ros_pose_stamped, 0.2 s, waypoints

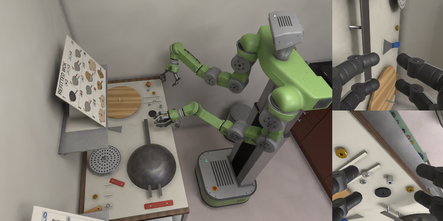R 454 -441 140, 23 33 -92, -82 58 0, 66, tips 18 -41 142, 18 41 143, -18 41 142, -18 -41 143. L 586 -124 119, 94 0 -35, 35 0 94, 20, tips 18 18 147, 18 -18 146, -18 -18 146, -18 18 147. Base. Camera 695 753 1327, -12 -62 -78, -99 16 2
right_pose: {position: {x: 0.4545, y: -0.4412, z: 0.1403}, orientation: {x: -0.450, y: 0.870, z: 0.094, w: 0.179}}
right_gripper: {position: 0.0661}
right_thumb: {thumb_x: 0.0184, thumb_y: -0.0409, thumb_z: 0.1423}
right_index: {index_x: 0.0184, index_y: 0.0412, index_z: 0.1427}
right_middle: {middle_x: -0.0184, middle_y: 0.0413, middle_z: 0.1423}
right_ring: {ring_x: -0.0184, ring_y: -0.0411, ring_z: 0.1426}
left_pose: {position: {x: 0.5856, y: -0.1237, z: 0.1185}, orientation: {x: 0.581, y: 0.582, z: 0.402, w: 0.401}}
left_gripper: {position: 0.0196}
left_thumb: {thumb_x: 0.0184, thumb_y: 0.0179, thumb_z: 0.1468}
left_index: {index_x: 0.0184, index_y: -0.0177, index_z: 0.1463}
left_middle: {middle_x: -0.0184, middle_y: -0.0177, middle_z: 0.1463}
left_ring: {ring_x: -0.0184, ring_y: 0.0180, ring_z: 0.1467}
base: {forward: 0.0000, left: 0.0000, turn_left: 0.000}

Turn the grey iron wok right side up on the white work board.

right_pose: {position: {x: 0.4552, y: -0.4408, z: 0.1401}, orientation: {x: -0.450, y: 0.870, z: 0.094, w: 0.179}}
right_gripper: {position: 0.0660}
right_thumb: {thumb_x: 0.0184, thumb_y: -0.0406, thumb_z: 0.1421}
right_index: {index_x: 0.0184, index_y: 0.0411, index_z: 0.1428}
right_middle: {middle_x: -0.0184, middle_y: 0.0415, middle_z: 0.1431}
right_ring: {ring_x: -0.0184, ring_y: -0.0406, ring_z: 0.1421}
left_pose: {position: {x: 0.5905, y: -0.1245, z: 0.1035}, orientation: {x: 0.582, y: 0.584, z: 0.398, w: 0.403}}
left_gripper: {position: 0.0198}
left_thumb: {thumb_x: 0.0184, thumb_y: 0.0181, thumb_z: 0.1468}
left_index: {index_x: 0.0184, index_y: -0.0185, index_z: 0.1470}
left_middle: {middle_x: -0.0184, middle_y: -0.0185, middle_z: 0.1470}
left_ring: {ring_x: -0.0184, ring_y: 0.0176, ring_z: 0.1473}
base: {forward: -0.0001, left: 0.0001, turn_left: 0.000}
